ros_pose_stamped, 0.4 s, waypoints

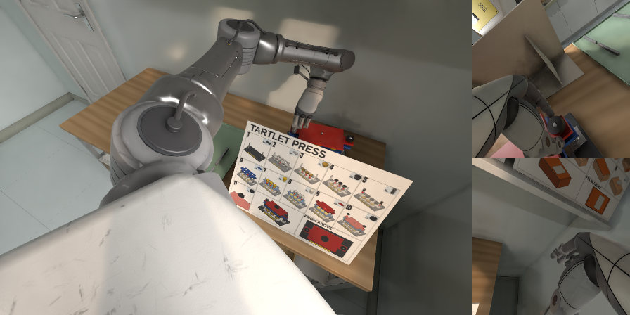R 574 -42 542, 0 0 -100, 100 0 0, 104, tips 9 -10 133, 25 112 135, 7 113 135, -11 113 131. L 594 410 117, 0 0 -100, 85 53 0, 21, tips 14 -25 134, 17 -76 135, 7 -47 78, -11 -43 70. Base. Head 58 53. Camera 97 64 652, 32 51 -80, 84 -54 0
right_pose: {position: {x: 0.5735, y: -0.0418, z: 0.5418}, orientation: {x: -0.707, y: -0.707, z: 0.001, w: 0.001}}
right_gripper: {position: 0.1037}
right_thumb: {thumb_x: 0.0088, thumb_y: -0.0099, thumb_z: 0.1331}
right_index: {index_x: 0.0249, index_y: 0.1123, index_z: 0.1349}
right_middle: {middle_x: 0.0065, middle_y: 0.1127, middle_z: 0.1353}
right_ring: {ring_x: -0.0114, ring_y: 0.1131, ring_z: 0.1313}
left_pose: {position: {x: 0.5942, y: 0.4098, z: 0.1170}, orientation: {x: -0.486, y: -0.874, z: 0.000, w: 0.000}}
left_gripper: {position: 0.0206}
left_thumb: {thumb_x: 0.0143, thumb_y: -0.0247, thumb_z: 0.1338}
left_index: {index_x: 0.0169, index_y: -0.0762, index_z: 0.1349}
left_middle: {middle_x: 0.0067, middle_y: -0.0467, middle_z: 0.0784}
left_ring: {ring_x: -0.0106, ring_y: -0.0434, ring_z: 0.0696}
base: {forward: 0.0000, left: 0.0000, turn_left: 0.000}
head: {pan: 1.006, tilt: 0.921}

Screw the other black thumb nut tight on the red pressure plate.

right_pose: {position: {x: 0.5730, y: -0.0409, z: 0.5421}, orientation: {x: -0.707, y: -0.707, z: 0.001, w: 0.001}}
right_ring: {ring_x: -0.0114, ring_y: 0.1130, ring_z: 0.1314}
left_pose: {position: {x: 0.5935, y: 0.4121, z: 0.1175}, orientation: {x: -0.111, y: -0.994, z: 0.000, w: 0.000}}
left_gripper: {position: 0.0212}
left_thumb: {thumb_x: 0.0142, thumb_y: -0.0245, thumb_z: 0.1338}
left_index: {index_x: 0.0164, index_y: -0.0771, index_z: 0.1349}
left_middle: {middle_x: 0.0064, middle_y: -0.0468, middle_z: 0.0796}
left_ring: {ring_x: -0.0106, ring_y: -0.0434, ring_z: 0.0707}
